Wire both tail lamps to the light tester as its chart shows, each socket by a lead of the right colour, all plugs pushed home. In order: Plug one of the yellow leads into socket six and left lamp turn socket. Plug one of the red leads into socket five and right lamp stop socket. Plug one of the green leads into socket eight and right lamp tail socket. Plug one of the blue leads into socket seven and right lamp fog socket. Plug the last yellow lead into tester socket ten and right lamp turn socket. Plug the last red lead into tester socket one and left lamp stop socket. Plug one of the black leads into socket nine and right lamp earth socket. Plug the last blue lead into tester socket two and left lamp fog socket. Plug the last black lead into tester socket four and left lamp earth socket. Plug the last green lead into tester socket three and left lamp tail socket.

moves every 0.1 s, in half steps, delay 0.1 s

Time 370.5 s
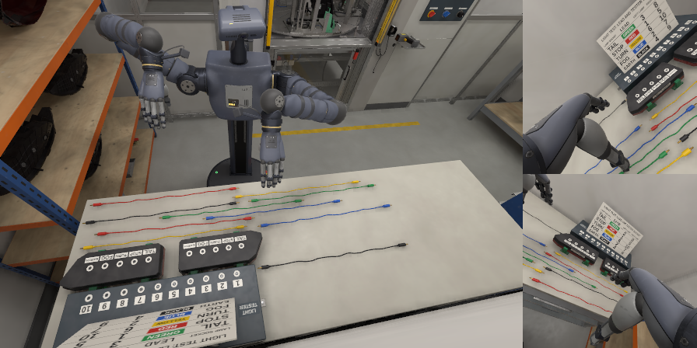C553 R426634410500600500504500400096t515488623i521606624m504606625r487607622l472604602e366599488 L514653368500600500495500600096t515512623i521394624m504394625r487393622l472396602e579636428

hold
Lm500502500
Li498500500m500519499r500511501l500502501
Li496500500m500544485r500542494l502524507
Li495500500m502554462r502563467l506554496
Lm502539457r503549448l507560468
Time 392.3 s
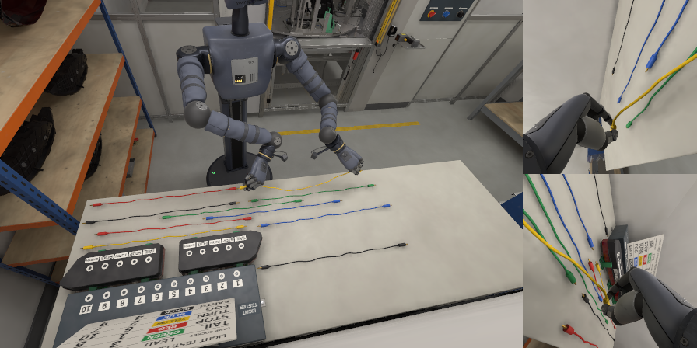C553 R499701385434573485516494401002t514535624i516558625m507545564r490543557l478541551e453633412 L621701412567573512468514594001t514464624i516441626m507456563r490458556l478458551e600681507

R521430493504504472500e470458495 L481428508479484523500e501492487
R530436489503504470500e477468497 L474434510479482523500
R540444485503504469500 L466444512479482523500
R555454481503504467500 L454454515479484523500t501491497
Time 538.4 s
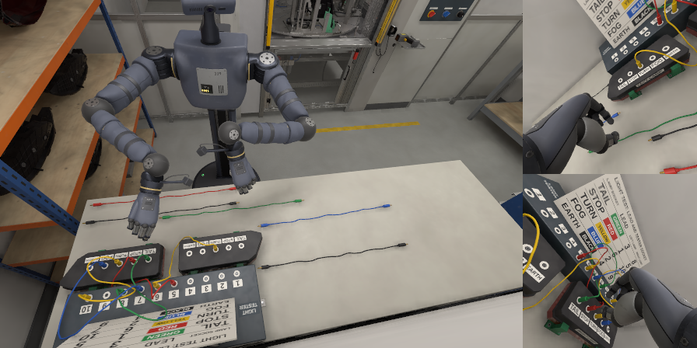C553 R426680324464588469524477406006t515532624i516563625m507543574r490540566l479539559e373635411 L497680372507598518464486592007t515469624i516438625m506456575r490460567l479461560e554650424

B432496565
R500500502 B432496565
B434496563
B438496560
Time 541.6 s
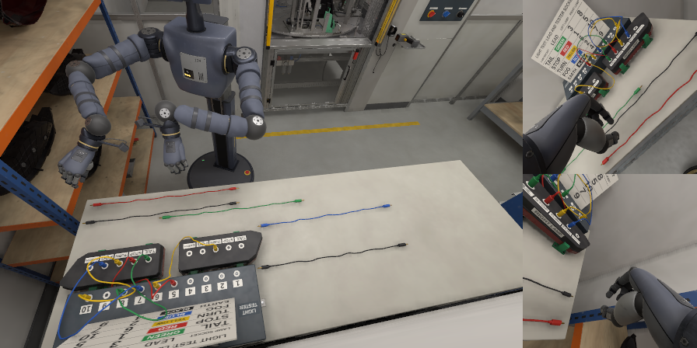C553 R346680367455588485488477403006t515532624i516563625m507543574r490540566l479539559e329635468 L430680387513598514499486599007t515469624i516438625m506456575r490460567l479461560e501650414

B513499468
B510499476
R504498501 L505498503 B506499484
R504498499 L504500501 B502499493
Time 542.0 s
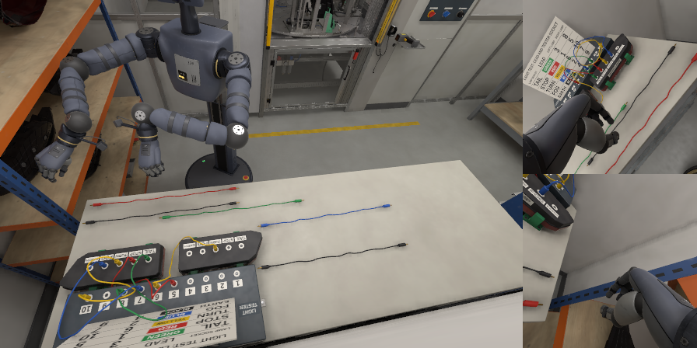C553 R327680373453588490478477405006t515532624i516563625m507543574r490540566l479539559e321635474 L413680383514598513509486599007t515469624i516438625m506456575r490460567l479461560e487650402

hold
hold
hold
hold
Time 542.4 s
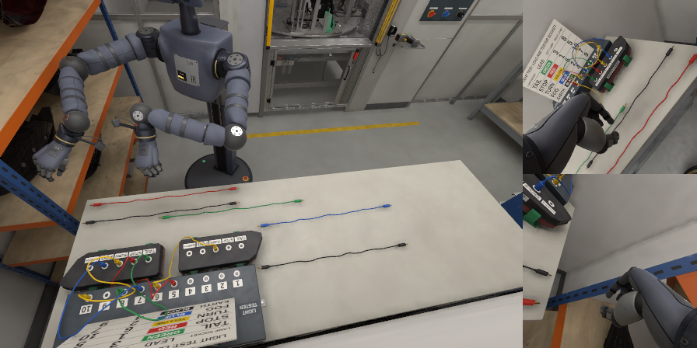C553 R327680373453588490477477405006t515532624i516563625m507543574r490540566l479539559e320635474 L412680383514598513510486598007t515469624i516438625m506456575r490460567l479461560e486650402

hold
hold
R502500500
hold
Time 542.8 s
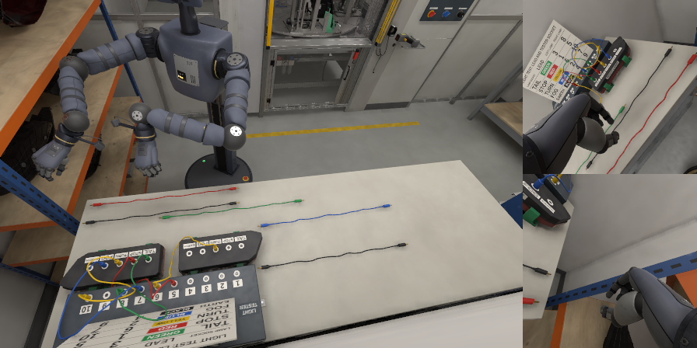C553 R326680373453588490477477406006t515532624i516563625m507543574r490540566l479539559e320635475 L411680383514598513511486598007t515469624i516438625m506456575r490460567l479461560e486650401

hold
R504504499501498504500 L513504503499498494500e510490498 B500500500
R510510500504496507500 L530510507497496488500e521476495
R518518498505492511500 L554516510498496482500e529458493
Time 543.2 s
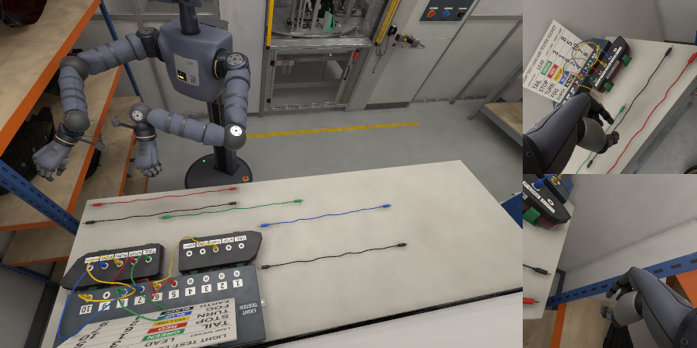C553 R326680373452587490477477405006t515532624i516563625m507543574r490540566l479539559e321635474 L412681383516598512510486599007t515469624i516438625m506456575r490460567l479461560e486649401

R524522497506488515500 L575522513496492474500e537446493
R530528497508486519500 L588526517495490468500e536444496
R532530497509486521500 L593530520496490466500e533448499
R530532497509484521500 L593530520496490466500e527450500
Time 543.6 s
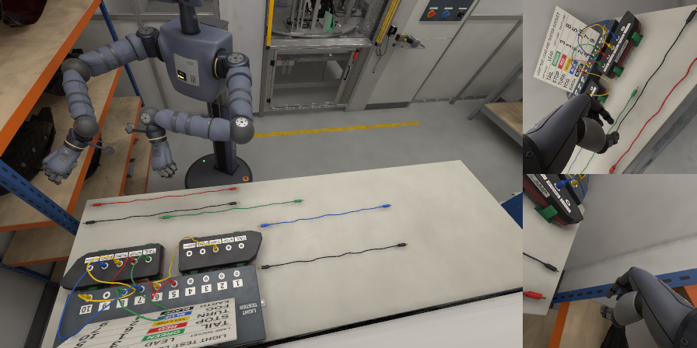C553 R331685372444582490488480403006t515532624i516563625m507543574r490540566l479539559e323636472 L428685386533594510502488599007t515469624i516438625m506456575r490460567l479461560e494638400

R530532497509484521500 L592530518496490464500
R528532498509486521500 L592530518496490464500
R530530497506486519500e514506491 L593532520496492466500e500434500
R530530495506484519500e521510485 L594532517494490466500e486420501
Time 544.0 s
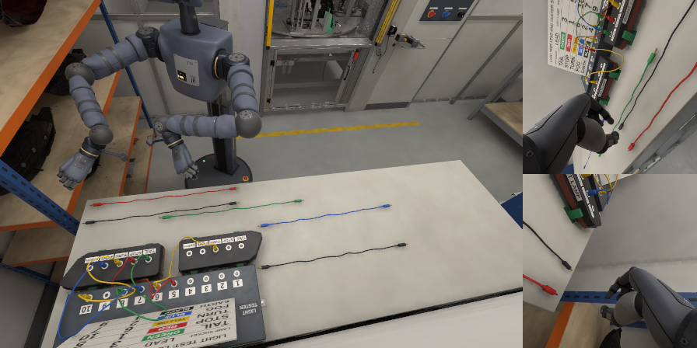C553 R337692372433573489502486401006t515532624i516563625m507543574r490540566l479539559e328639468 L450692390555583510492493599007t515469624i516438625m506456575r490460567l479461560e499632400

R528532498509486521500 L592530518494490464500e484454500
R526536498508488519500 L584534518497492468500e494494499
R524540497506488517500 L575540513496492472500e500518498
R518548498505490511500 L556550510497494480500
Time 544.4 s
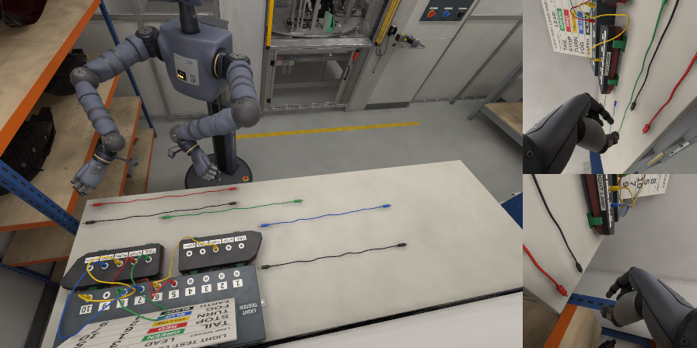C553 R343699371424563485514493401006t515532624i516563625m507543574r490540566l479539559e333641464 L471698394573567512484500599007t515469624i516438625m506456575r490460567l479461560e498621400

R510550500503494505500 L532552507499496488500
R502544501 L513544505
R500530500500500502500 L502530501500500498500
R500516500 L498516500
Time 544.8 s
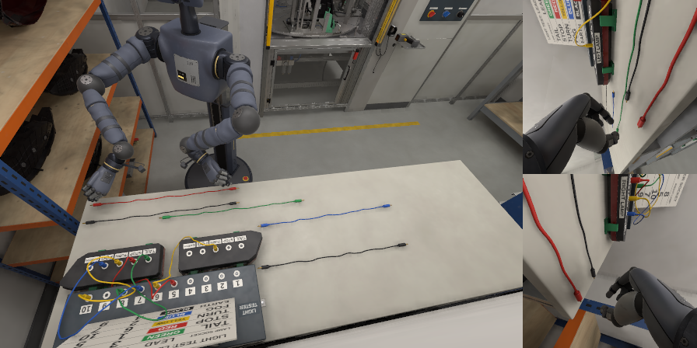C553 R345709370421559483519497402006t515532624i516563625m507543574r490540566l479539559e336647463 L480709395580559514481503598007t515469624i516438625m506456575r490460567l479461560e497629400

hold
R500500502
hold
hold
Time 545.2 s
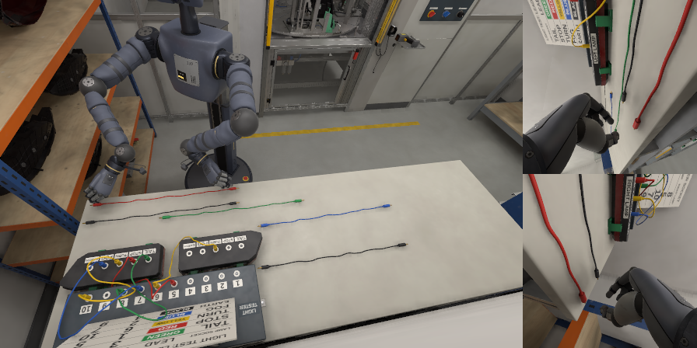C553 R346711370421558483519497402006t515532624i516563625m507543574r490540566l479539559e337648463 L480711395580559513481503598007t515469624i516438625m506456575r490460567l479461560e496630400

hold
R500514500 L502514500
R500528500 L502528500
R500542500500498500500e510518500 L500542502
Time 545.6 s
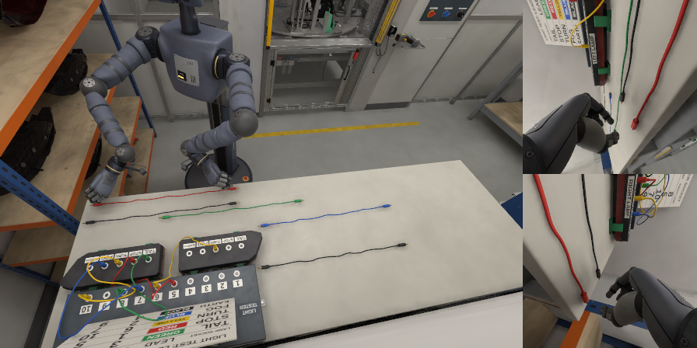C553 R345713370421559483519497402006t515532624i516563625m507543574r490540566l479539559e337649463 L480713395580559513481503598007t515469624i516438625m506456575r490460567l479461560e496631400

R500548500e514522499 L500548500
R500546502e515524501 L500544500
R500536500 L498536500
R500524500 L500524502
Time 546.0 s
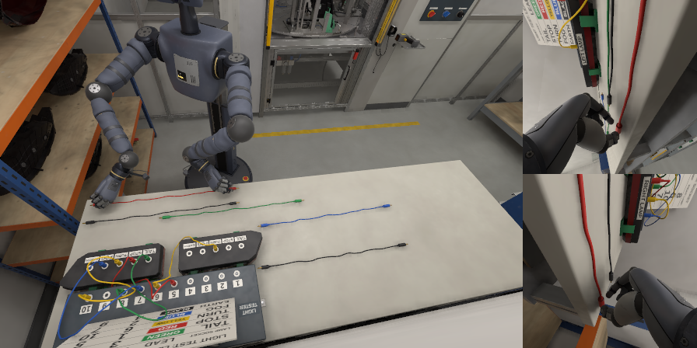C553 R345722370421559482520497402006t515532624i516563625m507543574r490540566l479539559e340654462 L480722395580559513481503598007t515469624i516438625m506456575r490460567l479461560e493637400

R500514502 L500514500
L500506500
R500506500i500499500
Rt502499500 Lt502500500
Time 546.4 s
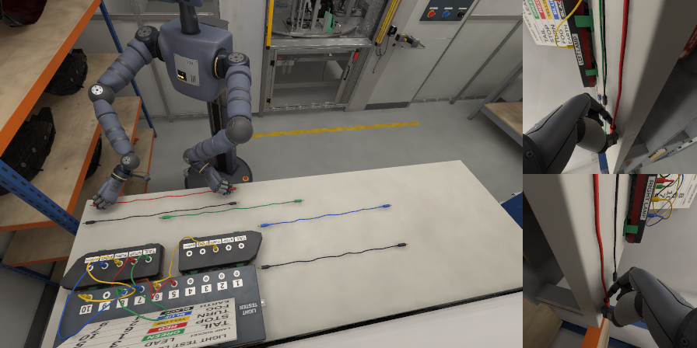C553 R345725370421558482520496402006t513532624i515563625m507543574r490540566l479539559e342656462 L480725395580559513481504598006t513468624i515438625m506456575r490460567l479461560e491640400

Lt503500501
Rt502504500i500496500 Lt502497501i500503501
Ri501495500 Lt502496500i501504500
Rt502505500i501495500 Lt502494500i501506500
Rt501505500i501493500 Lt502494500i501508500
